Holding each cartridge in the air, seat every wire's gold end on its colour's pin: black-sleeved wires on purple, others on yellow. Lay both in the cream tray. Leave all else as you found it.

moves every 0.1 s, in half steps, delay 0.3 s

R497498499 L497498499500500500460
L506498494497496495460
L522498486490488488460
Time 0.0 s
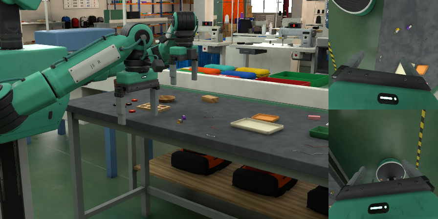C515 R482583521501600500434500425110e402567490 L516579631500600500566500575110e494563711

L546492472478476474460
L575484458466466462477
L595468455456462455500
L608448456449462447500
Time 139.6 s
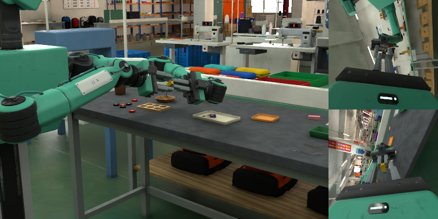C515 R504574604576526560513584447036e408576497 L504575605424474440513584447010e492577713

L545518543508500487500
L558526560515500476500
L559528564521500467500
L552526562527500461500
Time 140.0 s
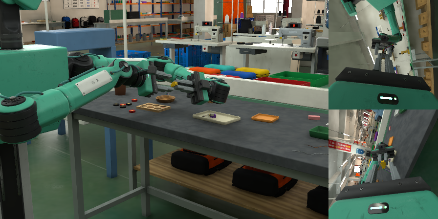C515 R504574604576526560513584447036e408576497 L508576608424475440514584447010e492577713

L545522554529500457500
L542520549528500455500
L539522549528502455500
L537520545529502457500
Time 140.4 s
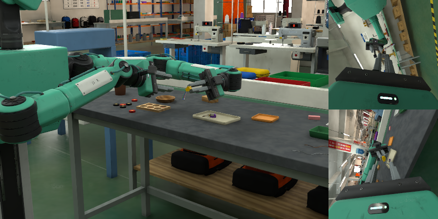C515 R504574604576526560513584447036e408576497 L521582622421502438534585460010e492575714

L536520544529502457500
L534520545529504457500
L534518545529504457500
L534518545528502458500
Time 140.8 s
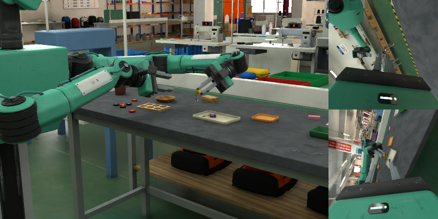C515 R504574604576526560513584447036e408576497 L531588634430545445563575480010e492573714

L535520546529502457500
L535522546529504457500
L537524545530504459500
L539526546530504459500
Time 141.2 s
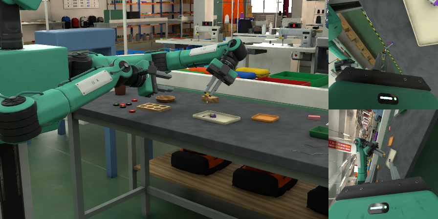C515 R504574604576526560513584447036e408576497 L539592643445572457582557491010e492571715

L542534549530504459500
L542542549530504459500
L535554539526504464500
L528560525522504471500
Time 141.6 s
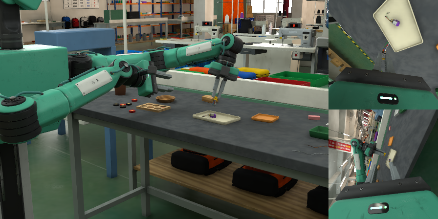C515 R504574604576526560513584447036e408576497 L548598653471593478596529498010e490570717

L515552509513502484500
L503536498
L497516495499500498500
hold
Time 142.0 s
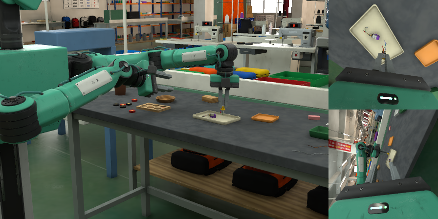C515 R504574604576526560513584447036e408576497 L557612662498600499600502498010e487569720

hold
hold
hold
hold
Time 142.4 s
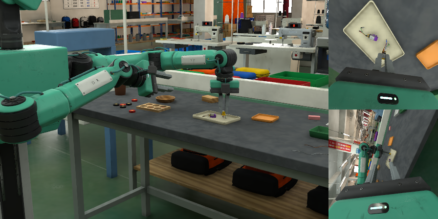C515 R504574604576526560513584447036e408576497 L557615661499600499600501498010e486570721

hold
hold
hold
hold
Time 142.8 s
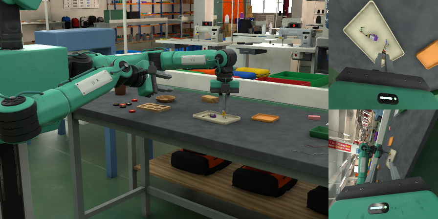C515 R504574604576526560513584447036e408576497 L557615661499600499600501498010e486570721

hold
hold
L498500494
L498508487
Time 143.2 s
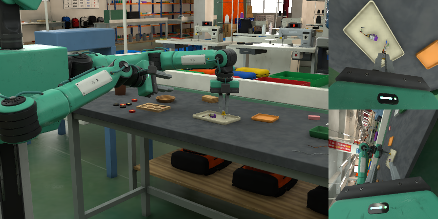C515 R504574604576526560513584447036e408576497 L557615661499600499600501498010e486570721

L498516482
L497518481
L497516485
L496512491
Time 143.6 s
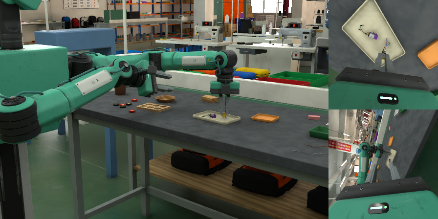C515 R504574604576526560513584447036e408576497 L557617659499600499600501498010e487570720

L497510495
L497506499
L498504501
hold
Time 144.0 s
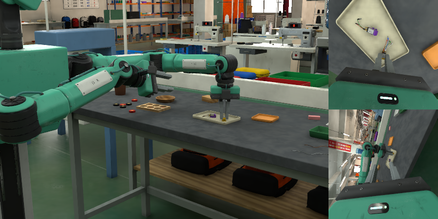C515 R504574604576526560513584447036e408576497 L557621657499600499600501498010e488571719

hold
hold
hold
hold
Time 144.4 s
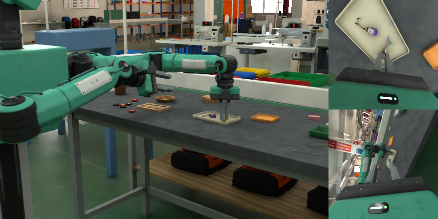C515 R504574604576526560513584447036e408576497 L557621657499600499600501498010e488571719

hold
hold
hold
L498502501501500502516
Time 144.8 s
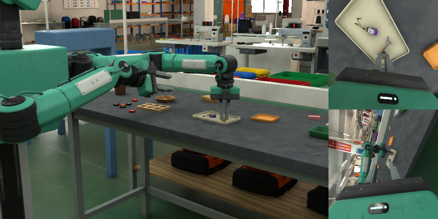C515 R504574604576526560513584447036e408576497 L557621657499600499600501498010e488571719

L498496501
L497480499
L496458498499504498500
L494446499499532498500
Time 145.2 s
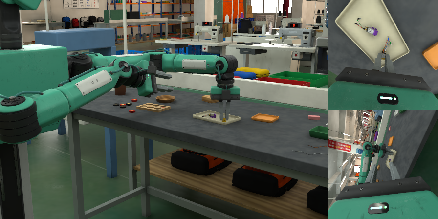C515 R504574604576526560513584447036e408576497 L557621657498600499600502498022e488571718

L494446502502562499500
L489454502502580499500
L484464501499590498500
L478472503497592499500
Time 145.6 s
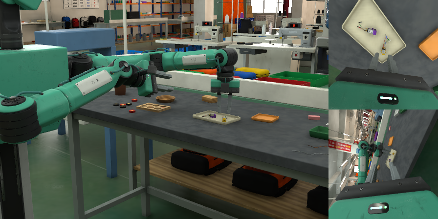C515 R504574604576526560513584447036e408576497 L557612657499600499598501481026e489571718

L473480503500592500500
L470488505500592500500
L467496505500594500500
L467502505499594498500
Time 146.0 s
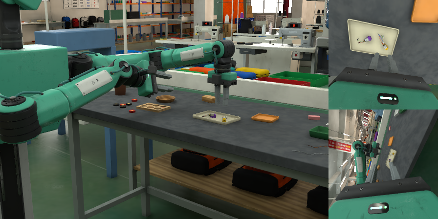C515 R504574604576526560513584447036e408576497 L553606657499600500565500424026e488570719

L470506505499592498500
L470512505500592500500
L472520504500592500500
L478526503498582501500
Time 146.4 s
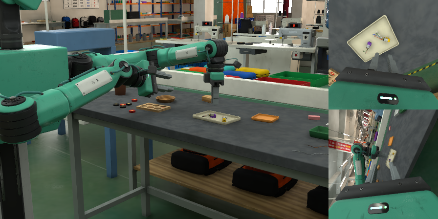C515 R504574604576526560513584447036e408576497 L548605658499600500507500400026e484568723

L482530502498566501500
L488532500500540500500
L496528501
L498516501
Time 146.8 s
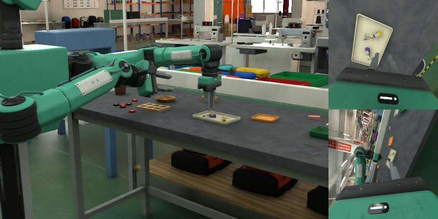C515 R504574604576526560513584447036e408576497 L542611659499600500438500421026e481567727

hold
hold
hold
L497502499
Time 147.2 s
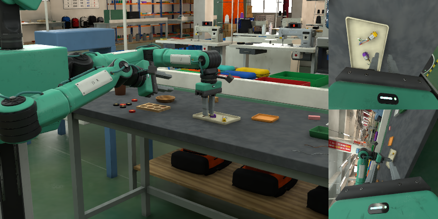C515 R504574604576526560513584447036e408576497 L541616659499600501429500429026e480566727

L498510501
L498514501499500498500
L498516501
L497516499
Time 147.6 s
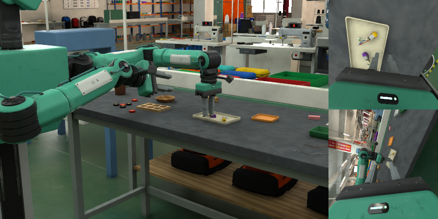C515 R504574604576526560513584447036e408576497 L541617659499600501430500429026e479566727

L497514499
L497508499
L497502499
L497500499
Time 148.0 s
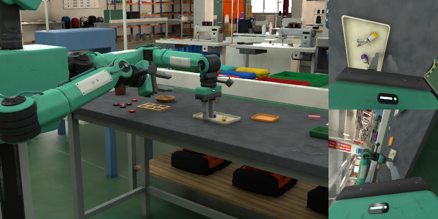C515 R504574604576526560513584447036e408576497 L541621659500600500430500429026e479566728

hold
hold
hold
hold
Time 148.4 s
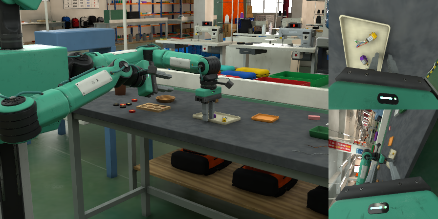C515 R504574604576526560513584447036e408576497 L541622659500600500430500429026e479566728

L498500501
L498502501
L497502499
L497500499
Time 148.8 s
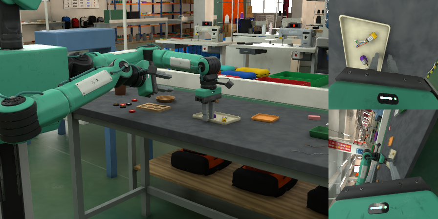C515 R504574604576526560513584447036e408576497 L541622659500600500430500429026e479566728

hold
hold
hold
hold
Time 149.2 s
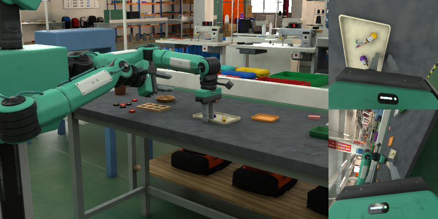C515 R504574604576526560513584447036e408576497 L541623659500600500430500429027e479566728

hold
L497496499
L497494499498502501474
hold
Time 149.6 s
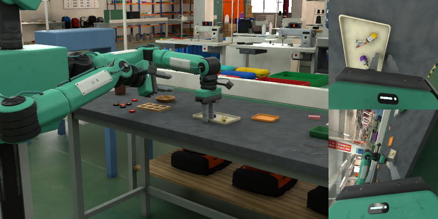C515 R504574604576526560513584447036e408576497 L541623659500600500430500429026e479566728

hold
hold
L497496499
L501490497
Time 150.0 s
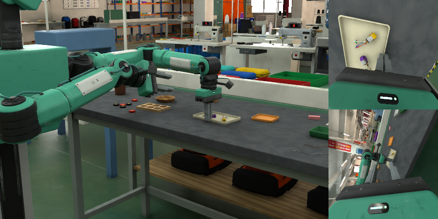C515 R504574604576526560513584447036e408576497 L541623659500600500429499430003e479566728

L505484492
L514486481
L526488471
L533490462
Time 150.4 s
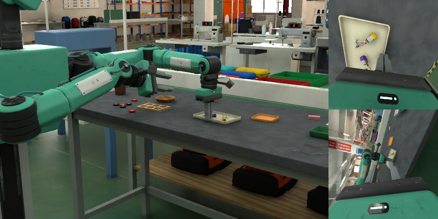C515 R504574604576526560513584447036e408576497 L542621659500600499429499430002e479566728

L536492460
L534496461
L536496460
L536494460
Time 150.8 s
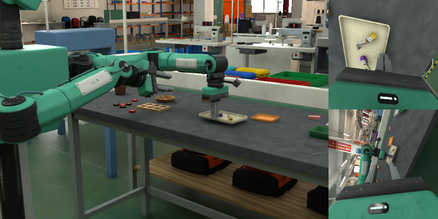C515 R504574604576526560513584447036e408576497 L548620652499600499429499430002e485570722

L536496460
L534498461
L534498461
L534496461
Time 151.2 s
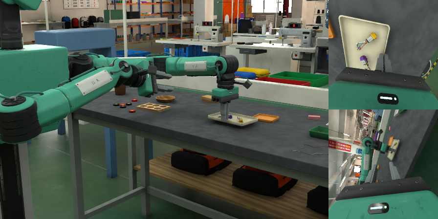C515 R504574604576526560513584447036e408576497 L557619643499600499429499430002e493575712

L536496460
L536498460
L534498461
L529500464
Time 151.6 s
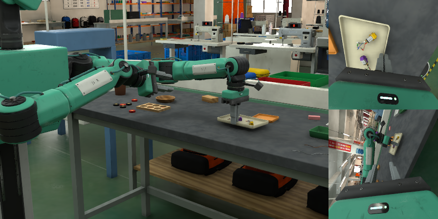C515 R504574604576526560513584447036e408576497 L565619634499600500429499430002e500579701

L525500472
L517502482
L506504491
L499502496
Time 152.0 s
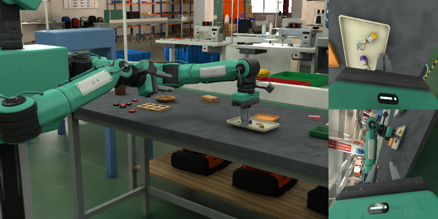C515 R504574604576526560513584447036e408576497 L573620626499600500429499430002e505581689

hold
hold
hold
L498502501
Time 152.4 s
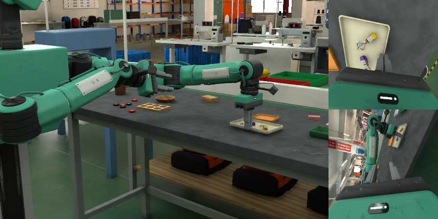C515 R504574604576526560513584447036e408576497 L575621624500600500429499430002e507581685

L498508501
L497508499
L497504499
hold
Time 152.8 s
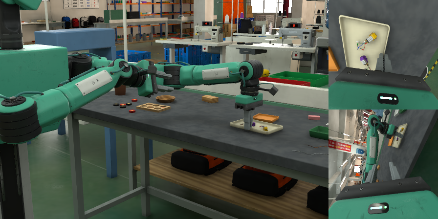C515 R504574604576526560513584447036e408576497 L575622624500600500429499430002e507581685

hold
hold
L497498499500500500520
L497494499
